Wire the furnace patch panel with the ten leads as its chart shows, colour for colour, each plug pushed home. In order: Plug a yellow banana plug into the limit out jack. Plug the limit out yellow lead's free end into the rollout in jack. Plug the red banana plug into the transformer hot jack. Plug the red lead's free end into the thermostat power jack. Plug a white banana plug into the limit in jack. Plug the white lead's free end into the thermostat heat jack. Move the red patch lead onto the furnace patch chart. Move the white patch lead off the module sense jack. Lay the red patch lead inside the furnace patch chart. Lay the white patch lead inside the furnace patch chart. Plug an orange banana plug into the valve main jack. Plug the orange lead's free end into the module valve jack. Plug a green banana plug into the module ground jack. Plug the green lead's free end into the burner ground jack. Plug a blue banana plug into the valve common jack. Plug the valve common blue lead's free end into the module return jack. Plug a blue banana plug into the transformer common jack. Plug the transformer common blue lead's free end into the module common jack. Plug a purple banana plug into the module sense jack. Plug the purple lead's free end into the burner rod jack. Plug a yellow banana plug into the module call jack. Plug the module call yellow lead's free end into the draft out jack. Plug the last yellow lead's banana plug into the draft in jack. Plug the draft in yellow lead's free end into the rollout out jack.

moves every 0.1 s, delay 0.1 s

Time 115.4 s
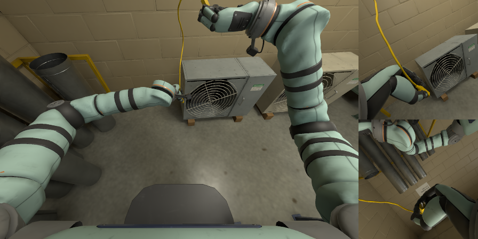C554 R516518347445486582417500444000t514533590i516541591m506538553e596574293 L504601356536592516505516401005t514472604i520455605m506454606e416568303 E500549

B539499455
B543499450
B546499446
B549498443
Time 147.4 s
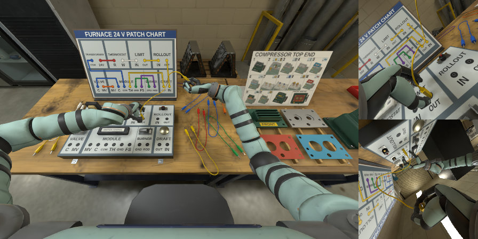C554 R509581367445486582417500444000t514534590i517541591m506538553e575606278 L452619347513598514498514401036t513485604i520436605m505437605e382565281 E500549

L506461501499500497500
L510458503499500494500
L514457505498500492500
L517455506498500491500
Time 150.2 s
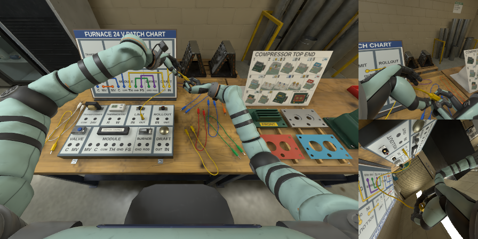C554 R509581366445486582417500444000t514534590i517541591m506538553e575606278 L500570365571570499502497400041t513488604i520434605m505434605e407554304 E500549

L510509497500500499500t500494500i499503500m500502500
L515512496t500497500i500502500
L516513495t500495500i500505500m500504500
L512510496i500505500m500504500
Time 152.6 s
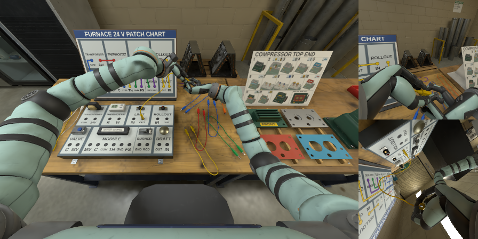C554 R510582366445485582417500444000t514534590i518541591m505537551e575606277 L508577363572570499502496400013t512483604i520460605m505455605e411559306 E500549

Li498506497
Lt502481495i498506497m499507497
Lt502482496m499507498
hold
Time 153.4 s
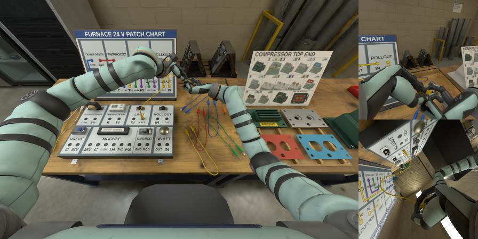C554 R510582367445485582417500444000t514534590i518541591m505536550e575606278 L508577363572570499502496400003t512478604i518466602m506457605e411559306 E500549

Rt501503499i499498499m500502501 Lt502482495
Rt501502499i499499499m500501503
Rt501501499i500500499m500500503 Lm498510495
Rt501499499i500501499
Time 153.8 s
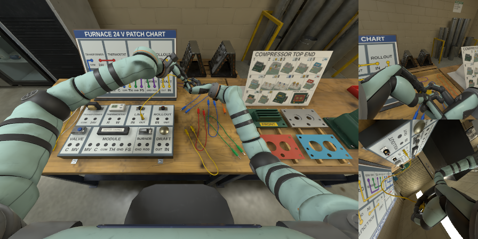C554 R510582367445485582417500444000t514533590i516542591m505536550e575606278 L508577363572570499502496400003t513477604i518467602m506457605e411559306 E500549

Rt500493500i499509501m500500507 Li500501500
Rt499487501i497516501m500501510 Lt501483495i500502499
Rt499486501i498516501m500501509
Ri498513499m500502509
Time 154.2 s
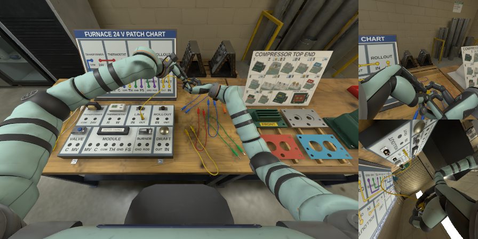C554 R510582367445485582417500444006t514525591i515553592m505533554e575606278 L507577363572570499502496400001t512477604i518468601m502459605e411559306 E500549

Rt500496499i499506499m500503508 Lt501482495
Ri499502499m500504508 Lm503509495
Rm500505508
R498495495i500499500m500505508 L503502500t500481494
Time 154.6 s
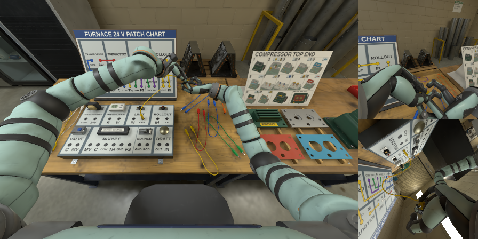C554 R510582367445485582417500444016t514519590i514561591m505532557e575606278 L507577363571570499502496400001t512478605i517468601m502459605e411559306 E500549

R501496490m500506508 Lt503481494m503507496
R506498483499501500500 Lm503506497
R511499477498501499500t500499500i500501500m500506506 Lt502481495m502507497
R516502478495502497500t499493500i499506500m500501500 L499500499501500501500t499486496m498512493
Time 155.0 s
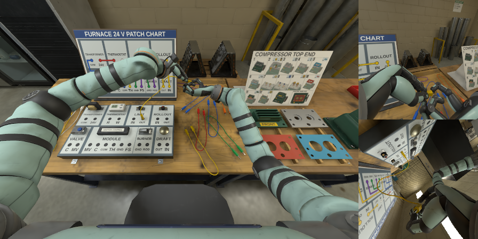C554 R512582362445486582417500445018t514519590i514561591m505538565e577608274 L508578363572570499502496400000t514475604i518467602m507457606e412559306 E500549

R515502481492504496500t499488503i499512504 L496500498501500503500m496513492
R511501487489505494500t499488504m500498497 L492503498502500507500
R507500494487505493500 L487507498503500511500
R505499497486505492500t500497502 L482510497503500514500
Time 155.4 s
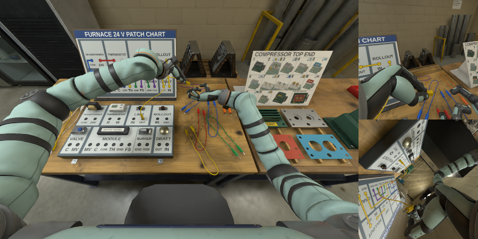C554 R518584355450502587413499450035t513507593i513572595m505537564e587608268 L505580363566575501502499400000t514475604i518467602m506457606e411558306 E500549

R504499498485506492500 L480511497503500516500
R504499499485506492500 L479511496503500518500
R504499499485506492500 L478513496503500518500
R504499499484506493500 L479513496503500518500
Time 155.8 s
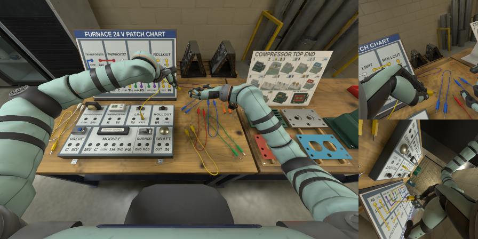C554 R521585355460528587409499459037t513506595i513573595m505537563e597600272 L496586362545589505502505400000t514475604i518467602m506457606e409555305 E500549

R504499499484506493500 L479513497503499518500t500486496m498513492
R504499499484506494500 L479513496503500518500
R503500500483506494500 L479513494503500518500
R503500500483506494500 L479512489503500515500
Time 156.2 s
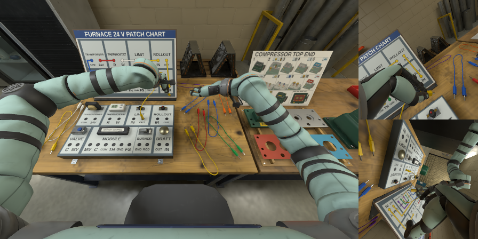C554 R523586355472552581405499468037t513506595i513573595m505537563e601590278 L485593361519598511500511401000t515475604i518467602m504458605e407553305 E500549

R504499499483506495500 L479512483502500513500
R504499499483506495500 L480512477501500510500
R504499500484506495500 L482513473501500506500e487501492
R504499501484506496500 L486516474
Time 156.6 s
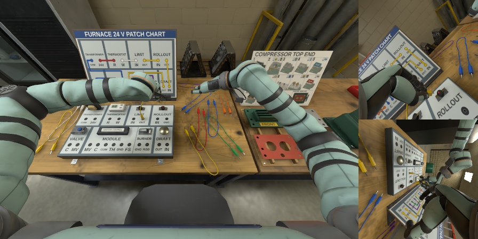C554 R525588355484573566403499478037t513506595i513573595m505537563e603580285 L476599354502599514498514401000t515475604i518467602m504459605e403553303 E500549

R503500500483506497500 L489520478
R504500500484506497500 L493523485
R504500501486505497500 L497523492
R503500500489504498500 L500518496
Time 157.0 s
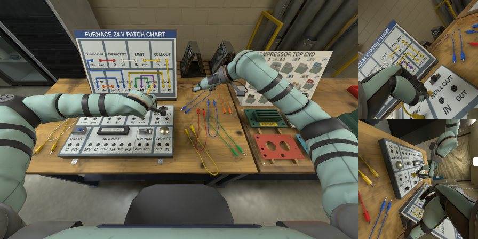C554 R527589355493588547401499487037t513506595i513573595m505537563e602572290 L471609346501599515498515401000t515475604i518467602m504459605e398557299 E500549

R502499499493503498500 L500511498
L500505498t498487496
R500498499499500500500
hold
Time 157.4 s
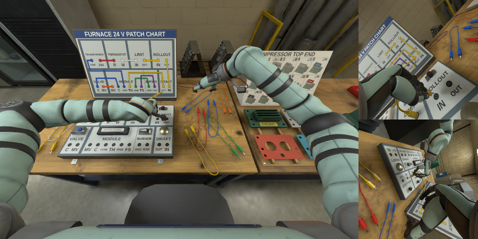C554 R528589355497592539400500491037t513506595i513573595m505537563e601568292 L471614345501599514498514401000t515475604i518467602m504459605e398561298 E500549

hold
hold
hold
R499499499
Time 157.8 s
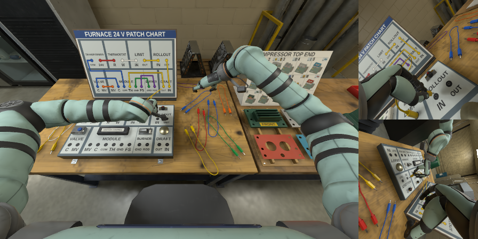C554 R528589355496592539400500490037t513506595i513573595m505537563e601568293 L471614346501599514498514401000t515475604i518467602m504459605e398561298 E500549

Lt497487496m500513492
hold
hold
hold
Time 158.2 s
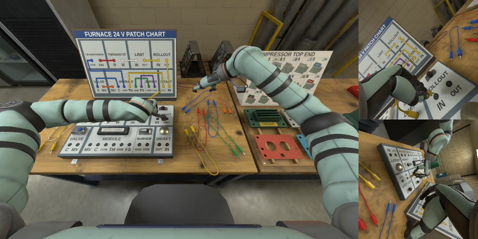C554 R528589355496592539400500490037t513506595i513573595m505537563e601569293 L471614346501599514498514401000t515475604i518467602m504459605e398561298 E500549

hold
L500498500498500503500
L500497500495500506500
L500496501492499508500
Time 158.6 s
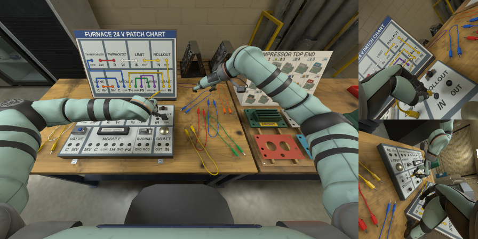C554 R528589355496592539400500490037t513506595i513573595m505537563e601569293 L471614346498599512497512401000t515475604i518467602m504459605e399560299 E500549

L500496502490499510500
L501496502489500511500
L500495501489500511500
L500495500491500509500
